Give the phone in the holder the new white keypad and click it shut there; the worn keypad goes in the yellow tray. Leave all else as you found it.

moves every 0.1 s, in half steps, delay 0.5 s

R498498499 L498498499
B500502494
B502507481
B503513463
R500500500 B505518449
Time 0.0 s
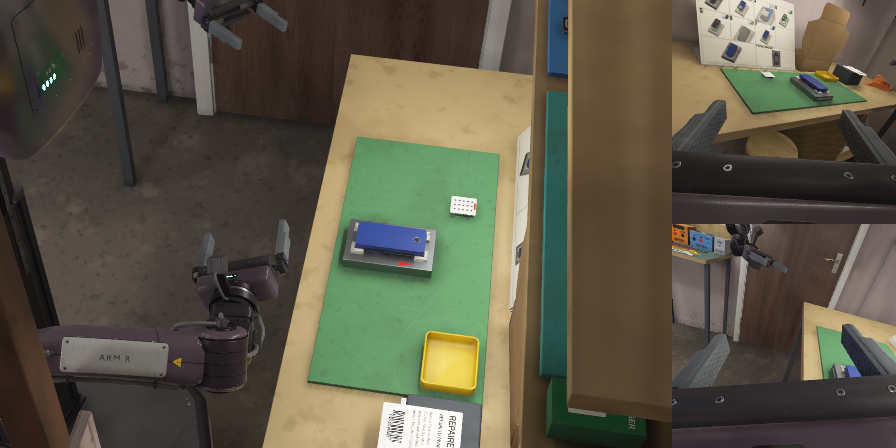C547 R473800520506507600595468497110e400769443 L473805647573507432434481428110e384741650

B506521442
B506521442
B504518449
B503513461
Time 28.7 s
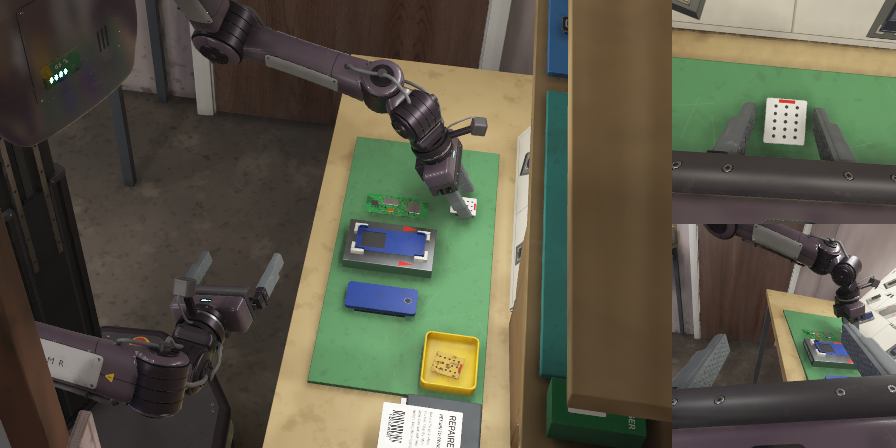C547 R473800507532507595591468472110e381769453 L567838573549587492485500401055e459777613

hold
L496498499
L497498497
L497498497
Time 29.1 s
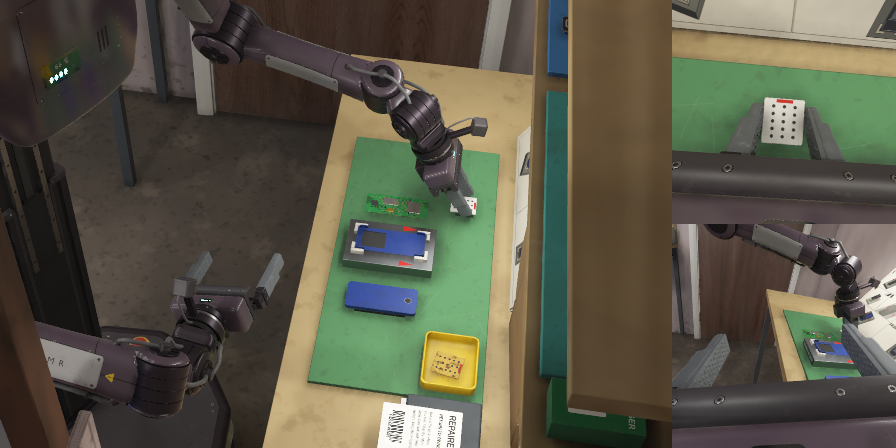C547 R473800507532507595591468472110e381769453 L567838573549587493485500401041e459777613

L497496497
hold
hold
hold
L498490501
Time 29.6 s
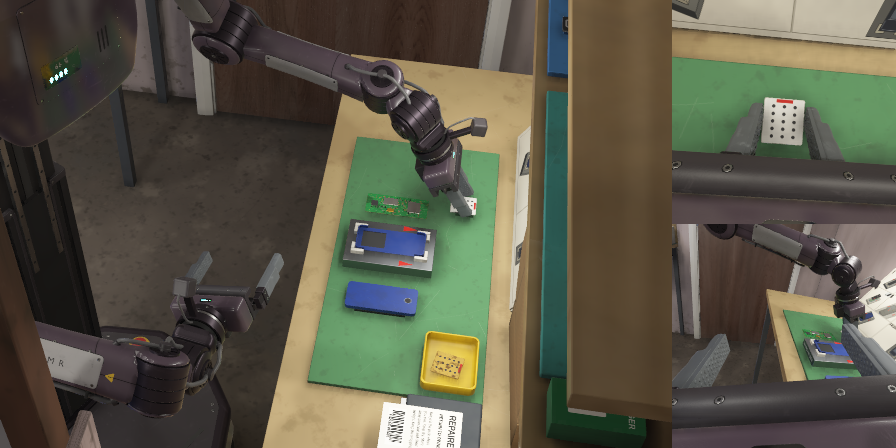C547 R473800507532507595591468472110e381769453 L567838573549587493485500401041e459777613

L496478499
L487466494
L473460486
L450460471e468510495
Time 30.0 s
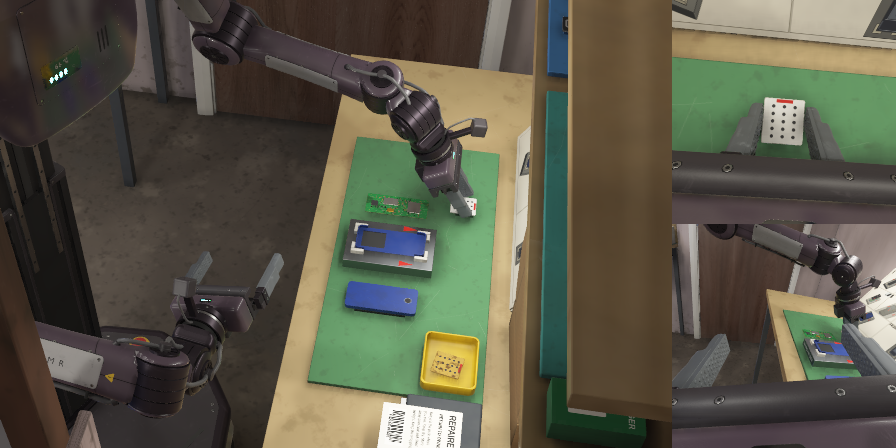C547 R473800507532507595591468472110e381769453 L567838572549587493485500401041e459777613

L429464456e457512498
L417472451
L413482449
L413492447
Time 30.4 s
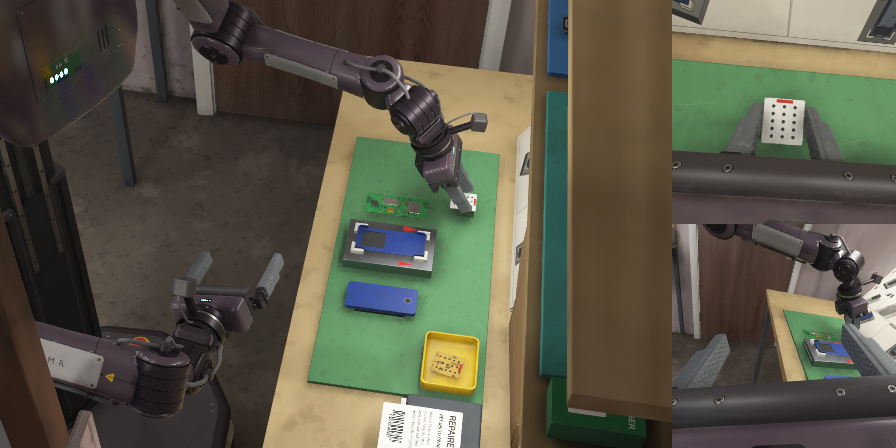C547 R473800507532507595591468472110e381769453 L566834572549587493485500401041e458777613

L417498449
L420506452
L427512456
L448518470
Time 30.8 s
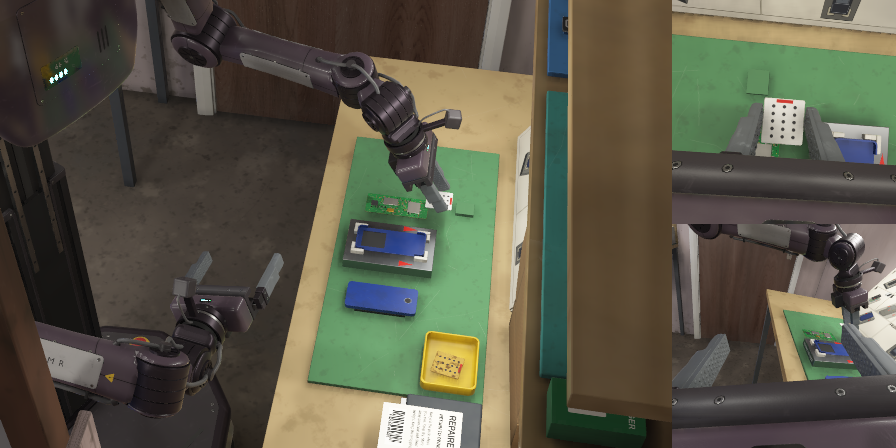C547 R473800507532507595591468472110e381769453 L552826563549587493486500401041e449779615

L469522485e509496505
L485520494e501502496
L494516498e503500497
L500508500e505500497
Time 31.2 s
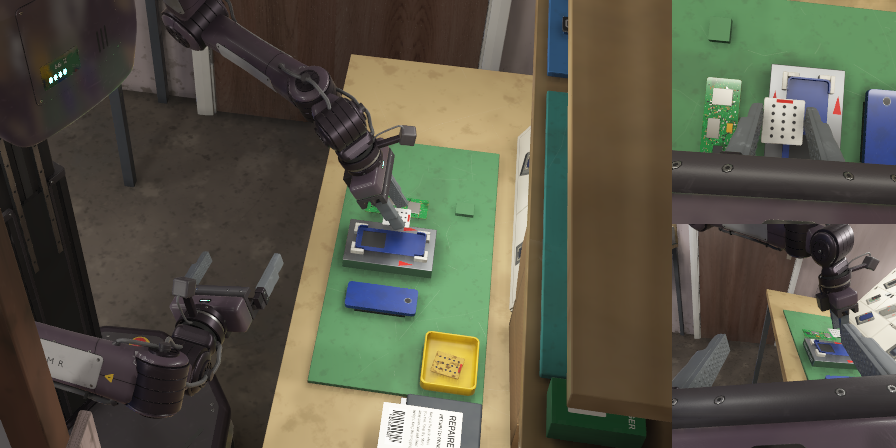C547 R473800507532507595591468472110e381769452 L534826552549587493486500401041e446776623

Le503502497
hold
hold
L498502501
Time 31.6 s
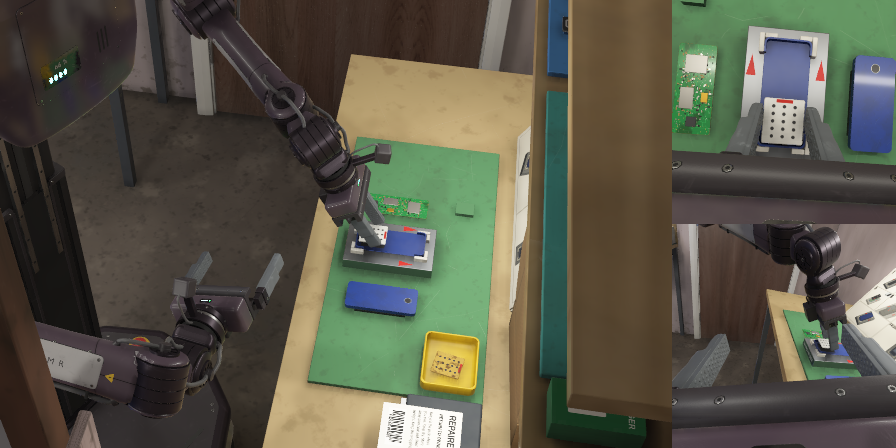C547 R473800507532507595591468472110e381769452 L526830547549587493486500401041e449774627

L498504501
L500504500
L500502500
L498502501
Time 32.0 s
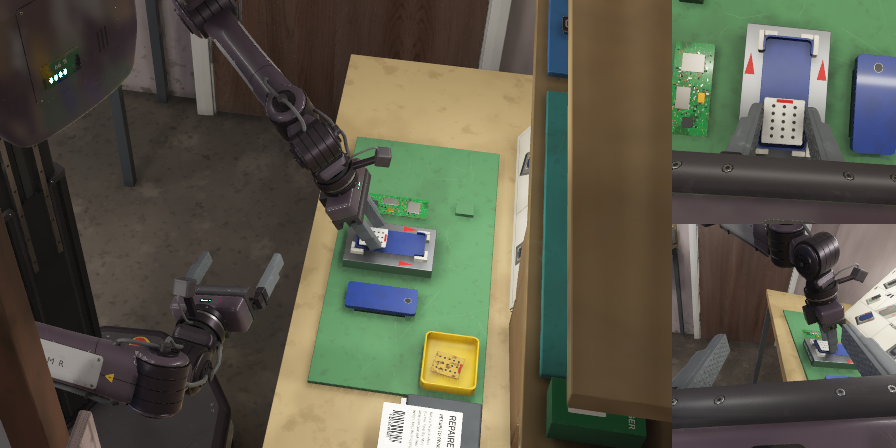C547 R473800507532507595591468472110e381769452 L526831547549587493485500401041e449773627

L498502501
hold
hold
hold
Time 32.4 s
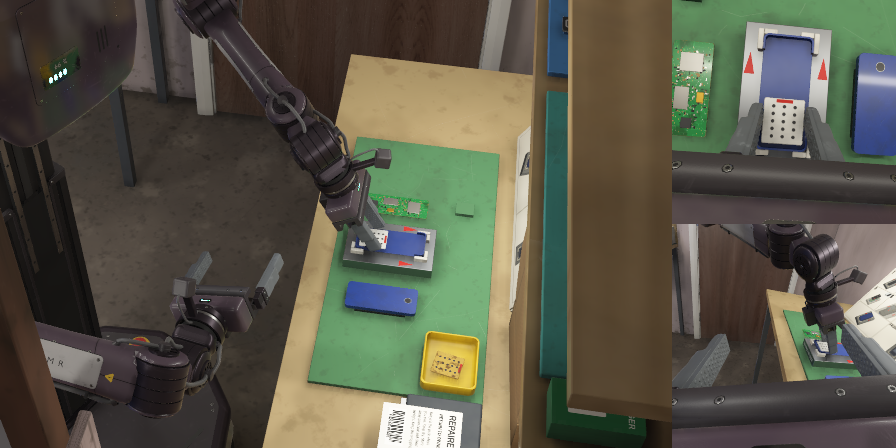C547 R473800507532507595591468472110e381769453 L526832547549587493485500401041e450773627

hold
hold
hold
hold
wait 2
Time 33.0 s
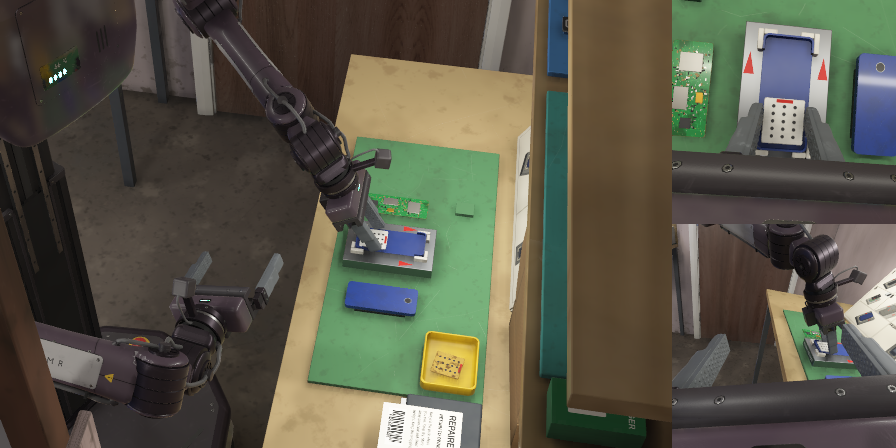C547 R473800507532507595591468472110e381769452 L526833547549587492486500401041e450773627

L498498501
L498496501
L498496501
L498498501
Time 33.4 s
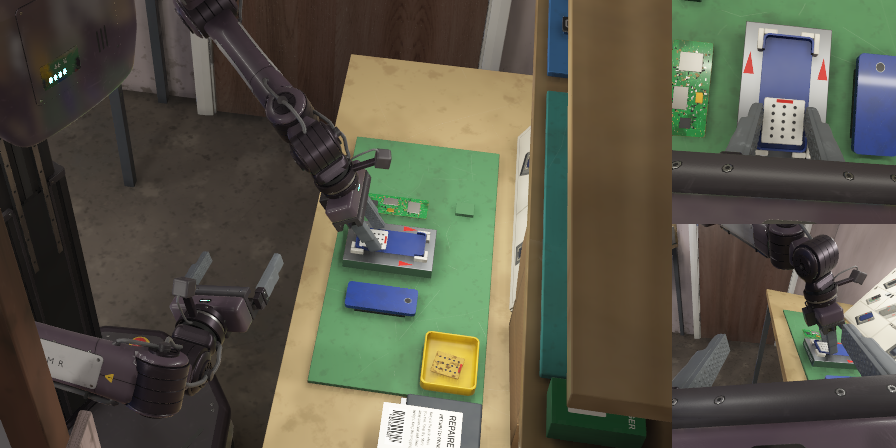C547 R473800507532507595591468472110e381769452 L526833547549587492486500401041e450773627

L498500501
hold
L498502501
hold
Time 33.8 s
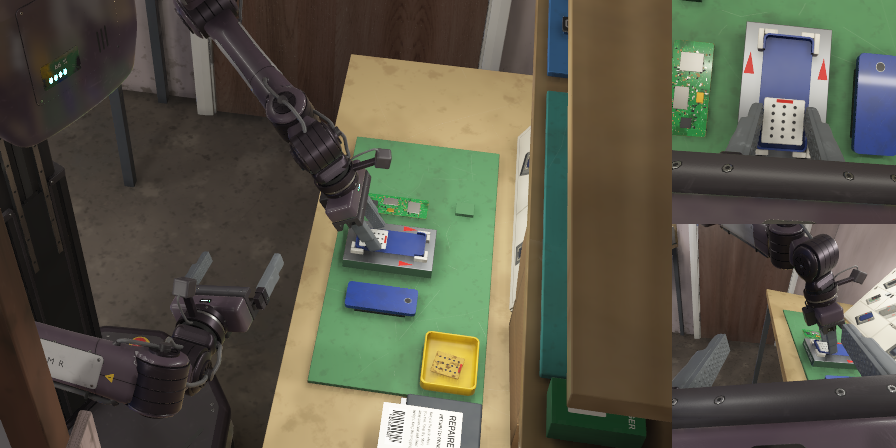C547 R473800507532507595591468472110e381769452 L526832547549587493485500401041e450773627

L498502499
hold
hold
hold
hold
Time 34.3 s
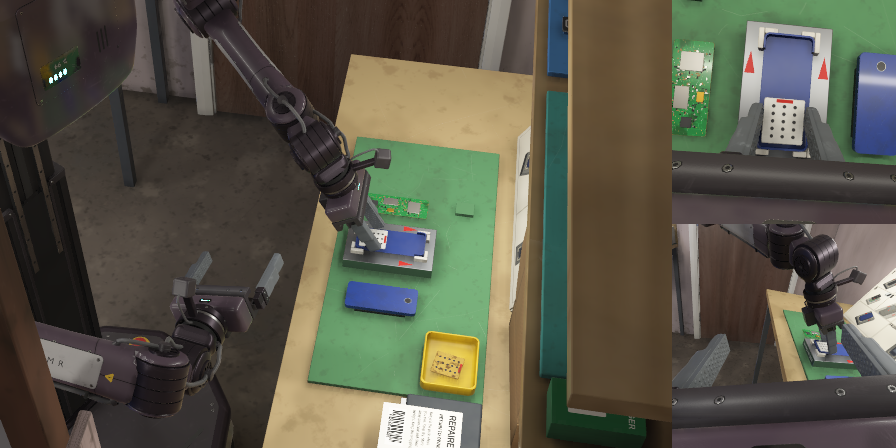C547 R473799507532507595591468472110e381769453 L526833547549587493485500401041e450773627

hold
hold
hold
hold
L498502501500500500510
